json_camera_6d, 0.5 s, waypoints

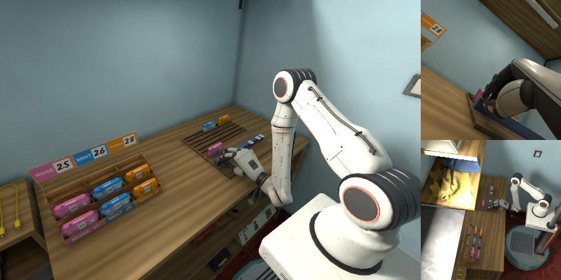R 64 97 929, -59 1 80, -31 -93 -22, 0, tips 22 56 176, 34 75 178, 9 75 178, -14 57 86, -30 57 78. Base. Camera 1493, 4 -81 -59
{"arm": {"position": [0.064, 0.097, 0.929], "rotation": [-0.744, 0.377, -0.552, -0.307, -0.926, -0.220], "gripper": 0.000, "thumb": [0.022, 0.056, 0.176], "index": [0.034, 0.075, 0.178], "middle": [0.009, 0.075, 0.178], "ring": [-0.014, 0.057, 0.086], "little": [-0.030, 0.057, 0.078]}, "base": [0.000, 0.000, 0.000]}

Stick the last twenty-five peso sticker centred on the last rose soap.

{"arm": {"position": [0.055, 0.047, 0.928], "rotation": [-0.747, 0.375, -0.549, -0.334, -0.926, -0.178], "gripper": 0.000, "thumb": [0.022, 0.055, 0.176], "index": [0.034, 0.076, 0.178], "middle": [0.009, 0.076, 0.178], "ring": [-0.014, 0.057, 0.085], "little": [-0.030, 0.057, 0.077]}, "base": [0.000, 0.000, 0.000]}
